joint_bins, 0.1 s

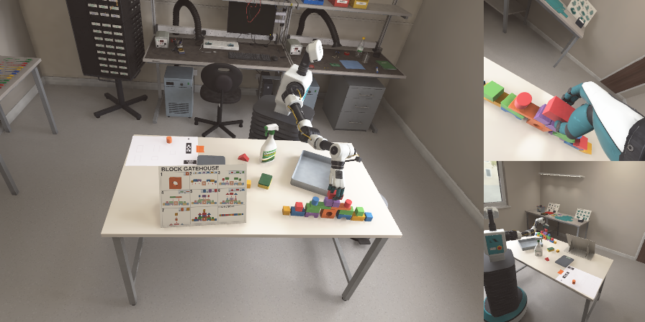R joints 70 48 45 5 -80 28, 504 -743 165, 0 0 -100, 42 -91 0, 31, tips 15 23 124, 24 69 125, 6 69 125, -10 43 56, -22 42 51. Torso joints 226. Base. Camera 463 -1998 1256, -27 72 -63, 90 43 10

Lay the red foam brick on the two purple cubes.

125 128 128 129 129 129 43 128 128 128 128 128 128 128 128 128 128 128 128 128 128 128 128 128 128 128
